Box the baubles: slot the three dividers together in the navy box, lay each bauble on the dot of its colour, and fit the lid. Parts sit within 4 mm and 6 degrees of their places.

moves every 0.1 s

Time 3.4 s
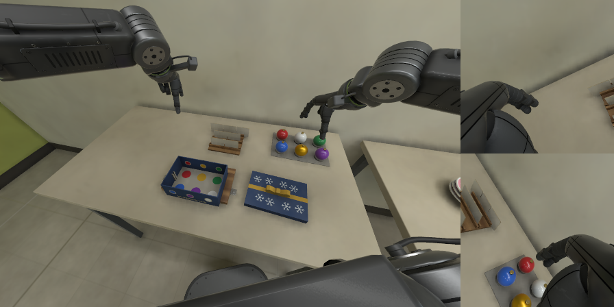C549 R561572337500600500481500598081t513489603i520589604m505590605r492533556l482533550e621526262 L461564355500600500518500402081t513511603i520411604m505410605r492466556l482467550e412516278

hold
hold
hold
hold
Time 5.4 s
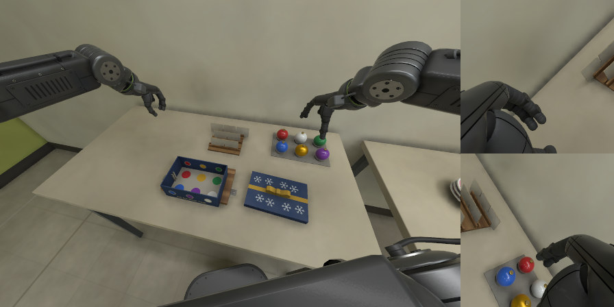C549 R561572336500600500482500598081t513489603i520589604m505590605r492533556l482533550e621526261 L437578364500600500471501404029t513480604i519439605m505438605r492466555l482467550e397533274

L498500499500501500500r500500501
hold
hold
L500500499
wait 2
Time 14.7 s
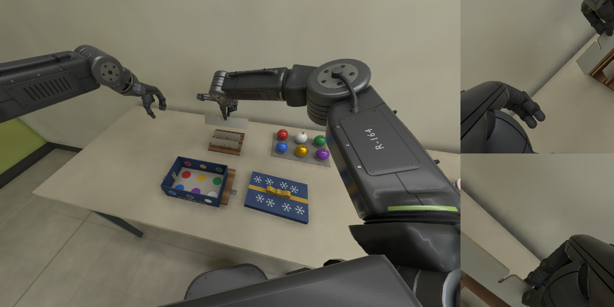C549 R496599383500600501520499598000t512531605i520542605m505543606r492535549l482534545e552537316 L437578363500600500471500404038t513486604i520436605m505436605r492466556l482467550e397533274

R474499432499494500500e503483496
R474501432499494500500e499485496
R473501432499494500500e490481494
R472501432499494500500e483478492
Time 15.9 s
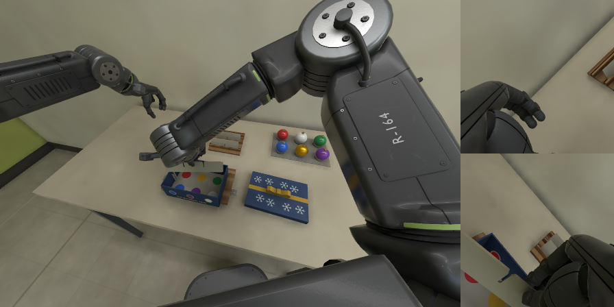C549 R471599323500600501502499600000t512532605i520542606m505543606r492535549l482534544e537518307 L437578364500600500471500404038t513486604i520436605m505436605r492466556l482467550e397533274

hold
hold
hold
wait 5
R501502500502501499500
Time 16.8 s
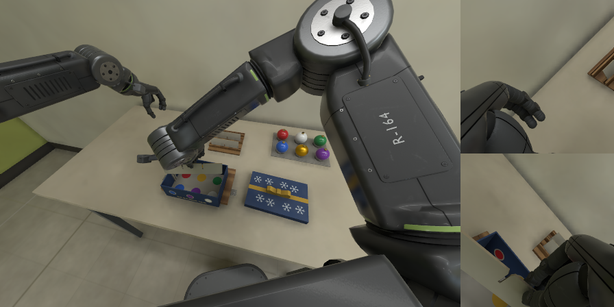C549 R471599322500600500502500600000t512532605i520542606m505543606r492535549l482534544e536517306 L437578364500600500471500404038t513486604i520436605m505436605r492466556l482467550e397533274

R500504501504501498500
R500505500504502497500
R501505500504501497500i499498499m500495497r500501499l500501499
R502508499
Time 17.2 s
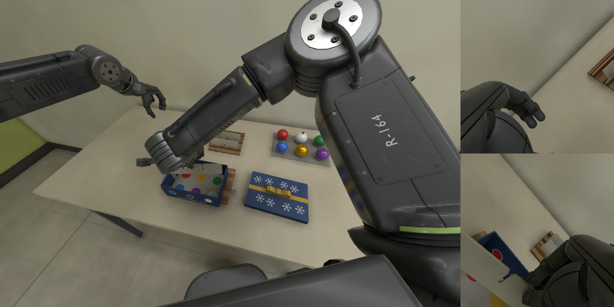C549 R470601323503600504503496600000t512532605i520542606m505543606r492535549l482534544e533518306 L437578364500600500471500404038t513486604i520436605m505436605r492466556l482467550e397533274

R502512499501501499500e496514506
R501512499500507500500e496521509
R501509500500513500500e493521508
R501508500500518500500e487513502
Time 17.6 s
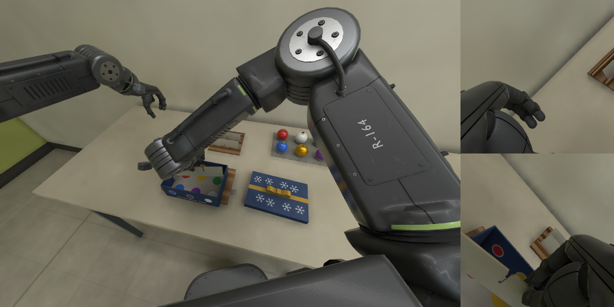C549 R471605323504600505510495599000t512531605i520542605m505543606r492536548l482535544e531523308 L437578364500600500471500404038t513486604i520436605m505436605r492466556l482467550e397533274

R501508499501518500500e481505496
R501509499501513500500e485503496
R501512499
R501518499500503500500
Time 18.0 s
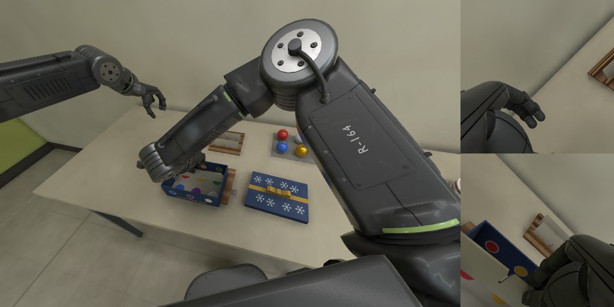C549 R471608323505600505526494596000t512531605i520542605m505543606r492536548l482535544e526525307 L437578364500600500471500404038t513486604i520436605m505436605r492466556l482467550e397533274

R501524500
R501526500e496523507
R501525499
R501519499
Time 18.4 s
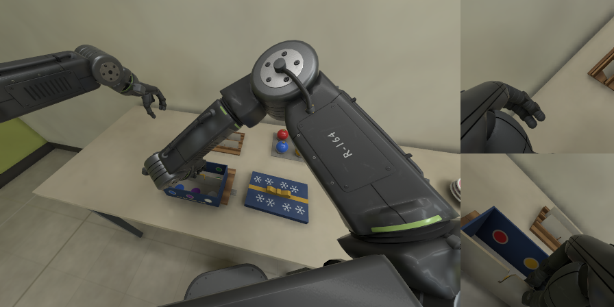C549 R471617323505600504527495596000t512531605i520542605m505543606r492536548l482535544e524531308 L437578364500600500471500404038t513486604i520436605m505436605r492466556l482467550e397533274

R501513499
R501507499500500501500
hold
hold
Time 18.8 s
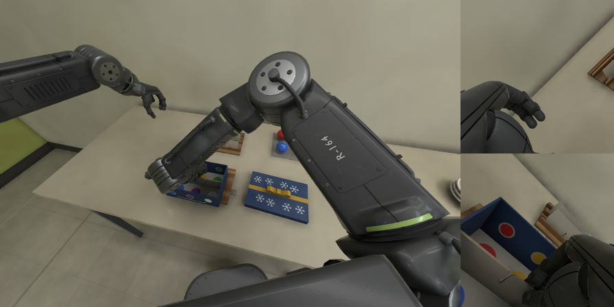C549 R471620323504600504527495596000t512531605i520542605m505543606r492536548l482535544e523534309 L437578364500600500471500404038t513486604i520436605m505436605r492466556l482467550e397533274

hold
Rt501508498i500499500m500496498
Rt500503499i500500501m500499499
Rt500499500m500501500
Ri500501500m500501500
Rt500498500i500502501m500502500
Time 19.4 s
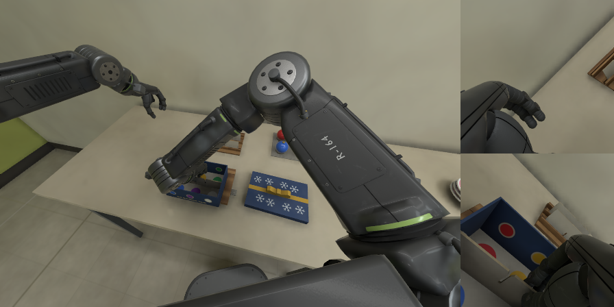C549 R471620323504600504527495596001t512529605i520542606m505544606r492536548l482535544e524534309 L437578364500600500471500404038t513486604i520436605m505436605r492466556l482467550e397533274

Rt500498500i500503501m500503500
Rt500495500i500508501m500507500r500500501l500500501
Rt500490500i499510499m500511500l500498502
Rt500493500i500509499r500497503l500499502
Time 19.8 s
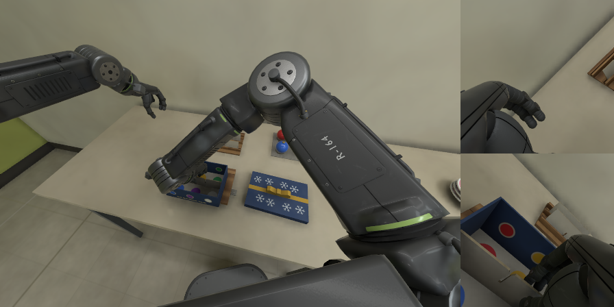C549 R471620323504600504527495596016t512522605i519550607m505553606r492535549l482534545e524534309 L437578364500600500471500404038t513486604i520436605m505436605r492466556l482467550e397533274

Rt501498500i500509499r500499505l501498503
Ri501506500r500499504
Rl501499502
Rr500500502
Rl500500501
Rl500500501
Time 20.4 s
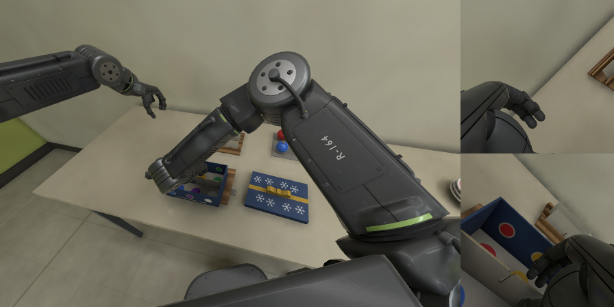C549 R471620323504600504527495596022t513522605i520557606m505556606r492534555l482532549e524534309 L437578364500600500471500404038t513486604i520436605m505436605r492466556l482467550e397533274

Rr500500501l500500501
R501499499
R501496499l500500501
R501491499
R501482499l500501501e503487497
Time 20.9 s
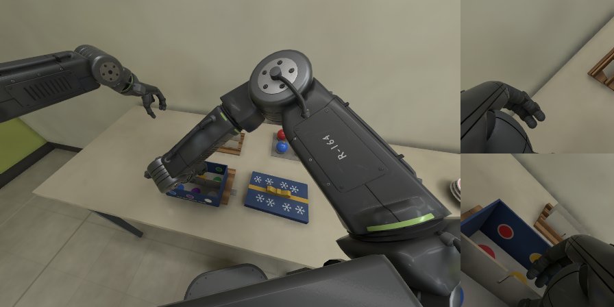C549 R471619323504600504527495596022t513522605i520557606m505556606r492534555l482532550e524534309 L437578364500600500471500404038t513486604i520436605m505436605r492466556l482467550e397533274

R503473502e507480496
R510468513e519480500
R519469527499499501500e529478502
R528478541e534481503
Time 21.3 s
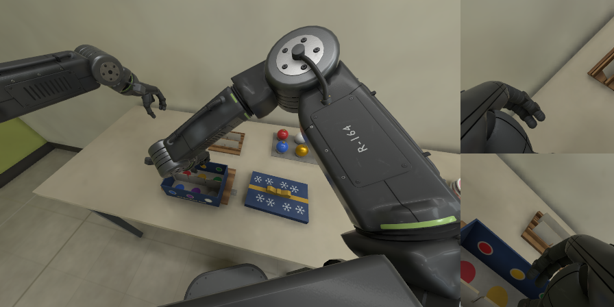C549 R474609328504600504526495596022t513522605i520557606m505556606r492534555l482533550e529527309 L438578364501600500471500404038t513486604i520436605m505436605r492466556l482467550e397533274

R533488549499498501500e536488505
R535495553499498501500
R536498555499498502500
R538499556499499502500
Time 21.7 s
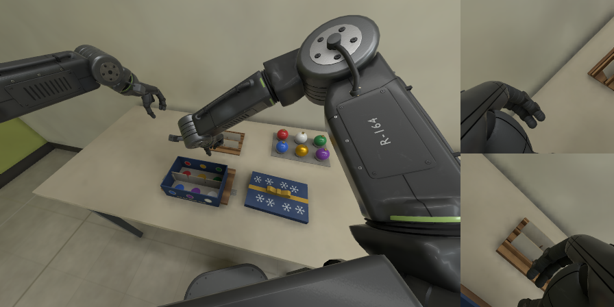C549 R485607346502600502524498597022t513522605i520557606m505556606r492534555l482533550e542524311 L437578364500600500471500404038t513486604i520436605m505436605r492466556l482467550e397533274

R538500556499499502500
R537504554499499501500
R534508550499498501500e530526509
R526514538e522529509
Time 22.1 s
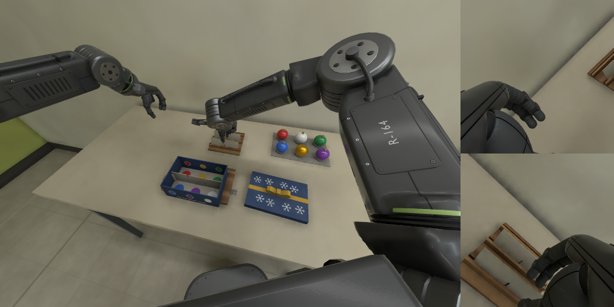C549 R497609364500600500523500597022t513522605i520557606m505556606r492534555l482533550e553529313 L437578363500600500471500404038t513486604i520436605m505436605r492466556l482467550e397533274

R517518524
R509514511
R504508503
hold
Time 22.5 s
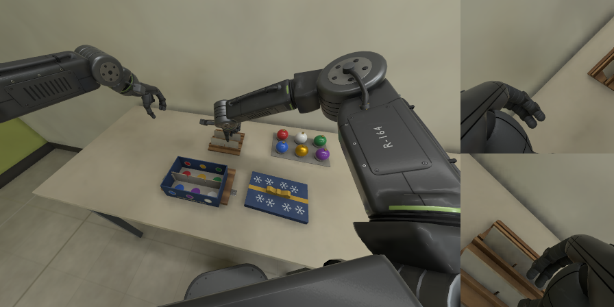C549 R500613369500600500522500598022t513522605i520557606m505556606r492534555l482533550e556536315 L437579363500600500471500404038t513486604i520436605m505436605r492466556l482467550e397533274

hold
hold
R500504499t500505499i500495499m500496499
R500509499t500507499i500493499m500494499
R500513499
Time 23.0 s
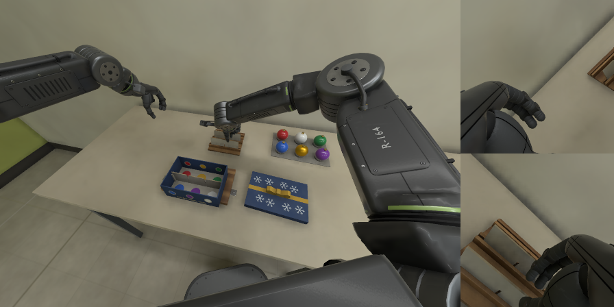C549 R500615369500600500522500598014t513526604i520553605m505553605r492534555l482533550e556537315 L437578363500600500471500404038t513486604i520436605m505436605r492466556l482467550e397533274

R500513499t500504500i500495500m500495500e499514503
R501511498t500503500i500496500m500496500e501515503
R501508499t500503500i500496500m500496500e504514502
Rt500504500i500495500m500495500
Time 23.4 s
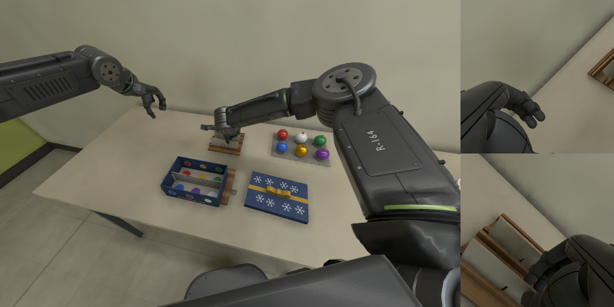C549 R500619369500600500522500598004t513531604i520547605m505547605r492534555l482533550e556541316 L437578363500600500471500404038t513486604i520436605m505436605r492466556l482467550e397533274

Rt500504500i500495500m500496500
Rt500504500i500495500m500496500
Rt500503499i499499499m500499499
Rt500508497i498498498m500498498r500500498l500500498
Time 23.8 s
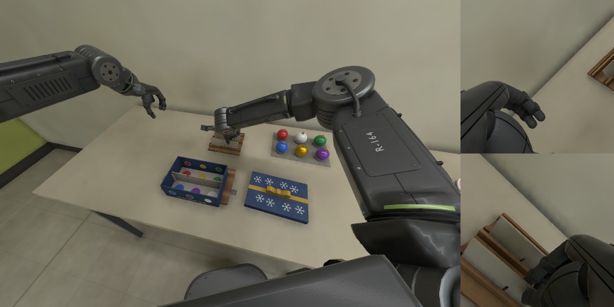C549 R500619369500600500522500598000t513532605i521544606m506544605r492534555l482533550e557542316 L437578363500600500471500404038t513486604i520436605m505436605r492466556l482467550e397533274

R501498499
R501487499t501510497i499495498m499495499r500500497
R500472499t501508498l501500498
R500455498r500500498
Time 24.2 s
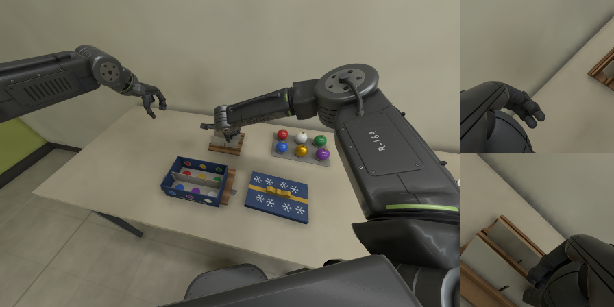C549 R500616369500600500522500598000t513533604i520544606m505544606r492534552l482533548e558540316 L437578363500600500471500404038t513486604i520436605m505436605r492466556l482467550e397533274

R498444496e507471492
R494452491500494500500t501509497r500500498l500500498e507474492
R489467485500487500500e506481494
R484484480500481500500e507490496
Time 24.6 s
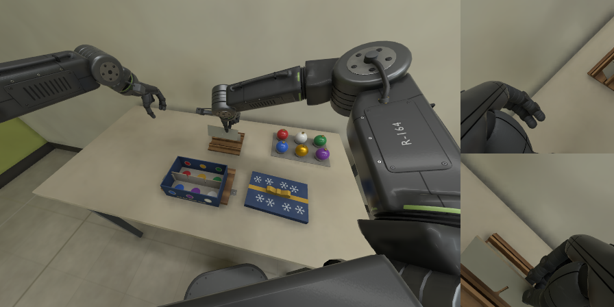C549 R498600366500600500516500599000t513533605i520544606m505544606r492534550l482533546e560531314 L437578363500600500471500404038t513486604i520436605m505436605r492466556l482467550e397533274

R481493477500478500500r499501498l500501499e506496498
R479498475500476500500e505499499
R479500474500476500500e504499499
R479500473500476500500e503499499
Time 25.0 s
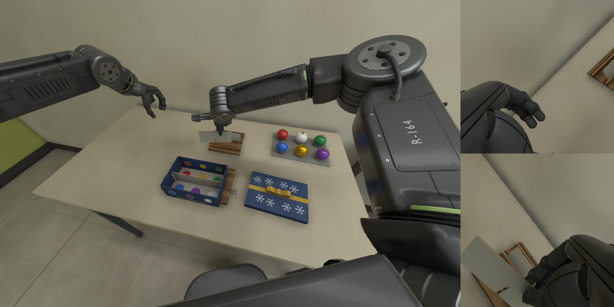C549 R491599359500600501490499599000t513533605i520544606m505544606r491534549l482534545e562530313 L437578363500600500471500404038t513486604i520436605m505436605r492466556l482467550e397533274

R479500473499476501500e502500500
R479500473499476501500
R479500473500476501500
R478500473500476500500
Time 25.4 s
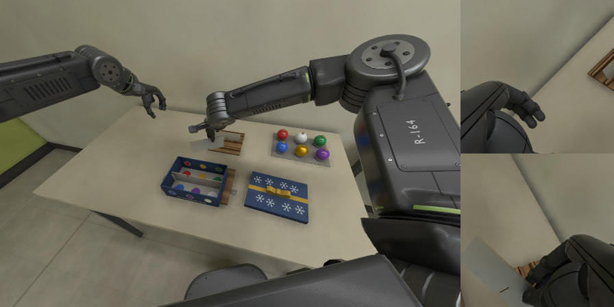C549 R483599350500600500463500593000t513533605i520544606m505544606r491534549l482534545e563530313 L437579363500600500471500404038t513486604i520436605m505436605r492466556l482467550e397533274

R478500474500476500500
R478500474500476500500
R479500473500476501500e494501501
R479500473500476501500
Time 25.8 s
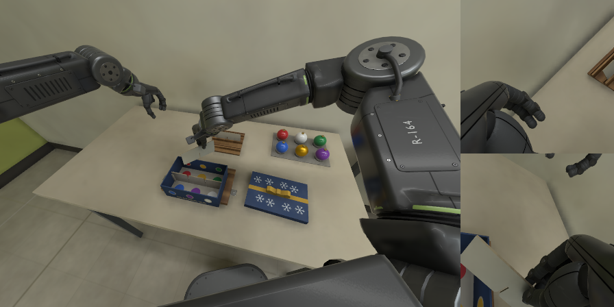C549 R476599341500600500438500579000t513533605i520544606m505544606r491534549l482534545e562530313 L437579363500600500471500404038t513486604i520436605m505436605r492466556l482467550e397533274

R479500473500476500500
R479500474500476500500
R480500475500477500500
R483500479499481501500
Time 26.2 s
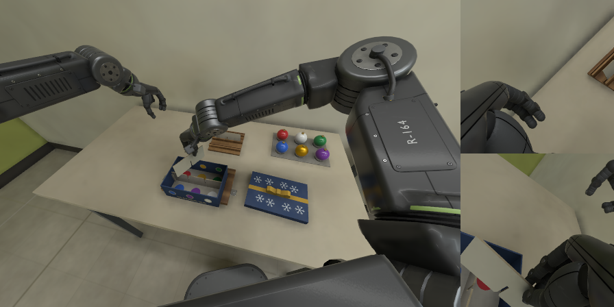C549 R469600333500600501419500559000t513533605i520544606m505544606r491534549l482534545e559530314 L437579363500600500471500404038t513486604i520436605m505436605r492466556l482467550e397533274

R487499484499485501500
R493499490
hold
R500500497500499500500
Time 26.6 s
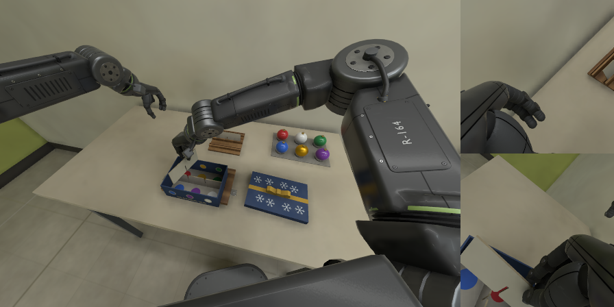C549 R465600329500600500412500547000t513533605i520544606m505544606r491534549l482534545e557531314 L437579363500600500471500404038t513486604i520436605m505436605r492466556l482467550e397533274

hold
hold
hold
R501502499503500501500
R500504498506500503500e499500500
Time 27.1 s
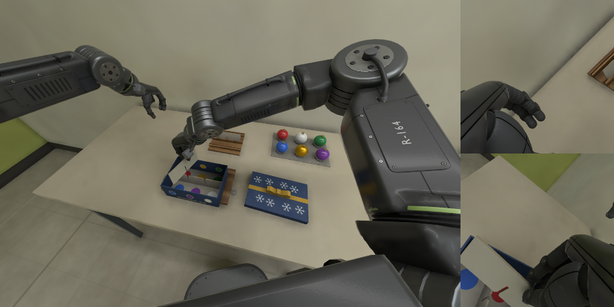C549 R465600328500600501412499547000t513533605i520544606m505544606r491534549l482534545e557531314 L437579363500600500471500404038t513486604i520436605m505436605r492466556l482467550e397533274

R500505497506500503500
R500505497505500503500
R500508498503500502500
R501512499502499501500
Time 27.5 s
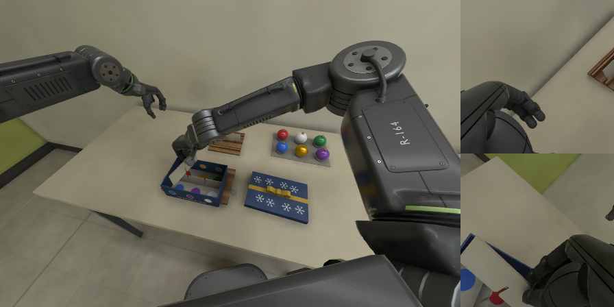C549 R465602328496600507412494547000t513533605i520544606m505544606r491534549l482534545e557532314 L437579364500600500471500404038t513486604i520436605m505436605r492466556l482467550e397533274

R500512500501493500500m500495497r500501499l500500499
R499510500500485500500
R498511500500479500500
R498513500500478501500e494500500
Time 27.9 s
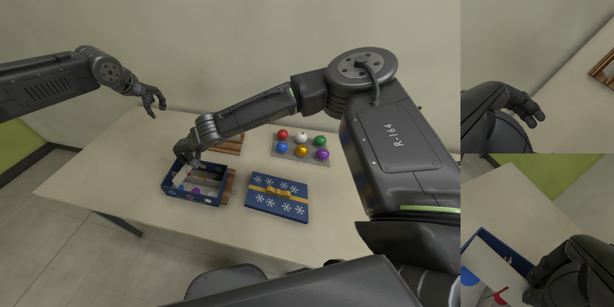C549 R464606328496600507406494534000t513533605i520544606m505544605r491535548l482534544e557534315 L437579363500600500471500404038t513486604i520436605m505436605r492466556l482467550e397533274

R498519500500484501500
R499524500
R500527499
R501527499
